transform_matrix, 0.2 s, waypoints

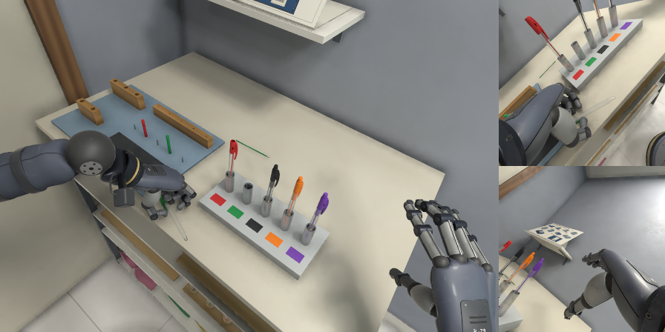R 541 -253 181, 67 61 -42, 31 28 91, 96, tips 15 -12 123, 21 106 124, 4 106 125, -13 107 122, -28 104 102. L 429 141 3, -6 -11 -99, -94 33 2, 10, tips 18 -30 107, 18 -65 108, 7 -44 74, -10 -40 66, -22 -39 59. Base. Camera 214 -182 553, 58 38 -72, 61 -79 8
right matrix: -0.669 0.315 0.673 0.541 0.743 0.283 0.606 -0.253 0.000 0.906 -0.424 0.181; gripper: 0.096; thumb: 0.015 -0.012 0.123; index: 0.021 0.106 0.124; middle: 0.004 0.106 0.125; ring: -0.013 0.107 0.122; little: -0.028 0.104 0.102
left matrix: -0.329 -0.942 -0.059 0.429 -0.936 0.334 -0.108 0.141 0.121 0.019 -0.992 0.003; gripper: 0.010; thumb: 0.018 -0.030 0.107; index: 0.018 -0.065 0.108; middle: 0.007 -0.044 0.074; ring: -0.010 -0.040 0.066; little: -0.022 -0.039 0.059
base: 0.000 0.000 0.000

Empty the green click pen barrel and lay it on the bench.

right matrix: -0.669 0.315 0.673 0.541 0.743 0.283 0.606 -0.253 0.000 0.906 -0.423 0.181
left matrix: -0.330 -0.942 -0.064 0.429 -0.936 0.335 -0.109 0.140 0.124 0.024 -0.992 -0.005; thumb: 0.018 -0.029 0.107; little: -0.021 -0.039 0.059
